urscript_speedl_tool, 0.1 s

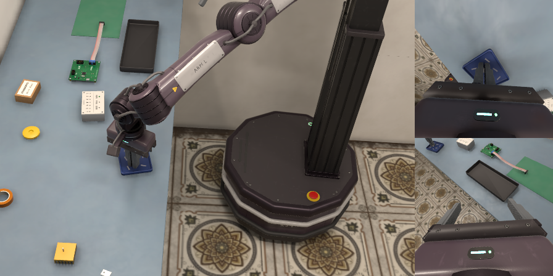R 11 1055 1610, -51 66 -56, -72 4 70, 110. L -110 1170 1019, 3 100 7, -90 0 44, 3. Camera 1187, 5 72 69, 100 -7 0

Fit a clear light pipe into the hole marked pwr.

speedl(in_tool([0.000, 0.000, 0.000, 0.00, 0.00, 0.00]), a=5) # right
rq_move(0) # right
speedl(in_tool([0.002, 0.001, -0.012, 0.00, 0.00, 0.00]), a=5) # left
rq_move(254) # left
